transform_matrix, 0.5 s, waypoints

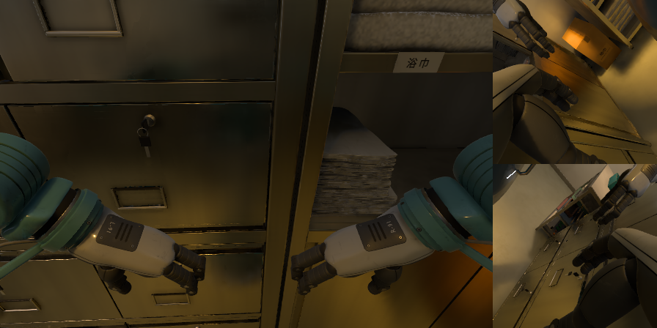R 315 -129 306, 18 0 -98, 3 100 1, 83, tips 15 -2 125, 21 96 125, 4 96 125. L 316 121 303, 17 1 -99, -4 100 0, 78, tips 15 0 124, 21 -93 125, 4 -93 125. Base. Head 0 32. Camera 130 -1 616, 85 0 -52, 0 -100 0
right matrix: -0.983 0.035 0.178 0.315 0.036 0.999 0.002 -0.129 -0.178 0.008 -0.984 0.306; gripper: 0.083; thumb: 0.015 -0.002 0.125; index: 0.021 0.096 0.125; middle: 0.004 0.096 0.125
left matrix: -0.984 -0.039 0.172 0.316 -0.038 0.999 0.011 0.121 -0.172 0.005 -0.985 0.303; gripper: 0.078; thumb: 0.015 0.000 0.124; index: 0.021 -0.093 0.125; middle: 0.004 -0.093 0.125
base: 0.000 0.000 0.000
head: 0.000 0.551

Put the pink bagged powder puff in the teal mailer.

right matrix: -0.983 0.035 0.178 0.315 0.035 0.999 0.001 -0.128 -0.178 0.007 -0.984 0.306; thumb: 0.015 -0.003 0.124; index: 0.021 0.097 0.125; middle: 0.004 0.097 0.125
left matrix: -0.984 -0.039 0.172 0.317 -0.038 0.999 0.010 0.122 -0.172 0.004 -0.985 0.303; gripper: 0.079; index: 0.021 -0.094 0.125; middle: 0.004 -0.094 0.125
base: -0.004 -0.069 -0.002
head: -0.003 0.550
